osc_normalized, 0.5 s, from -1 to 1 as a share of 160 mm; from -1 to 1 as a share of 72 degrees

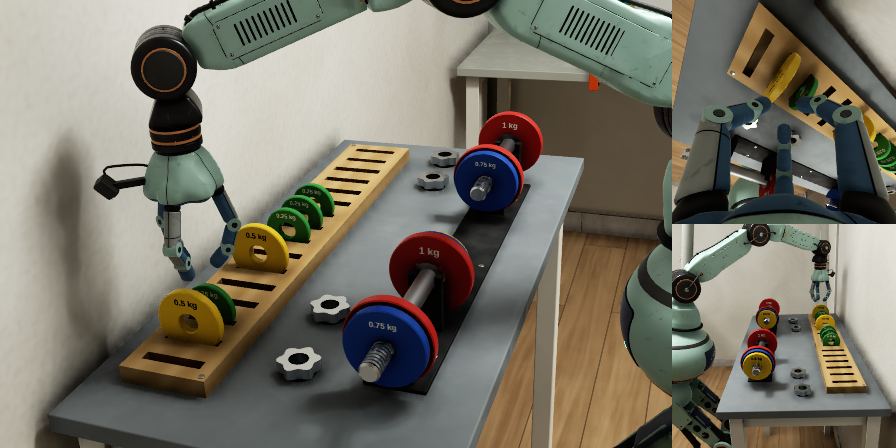R 553 304 132, -2 0 -100, 11 -99 0, 34, tips 0 -25 147, 22 13 146, -22 13 147. Base. Camera 0 1163 635, 35 -84 -42, -93 -36 -6

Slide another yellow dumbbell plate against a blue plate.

[0.044, 0.041, -0.037, 0.001, -0.002, -0.076, 0.51, 0.000, 0.000, 0.000, 0.000, 0.000, 0.000, 0.000, 0.000, 0.000, 0.000, 0.000, 0.000]
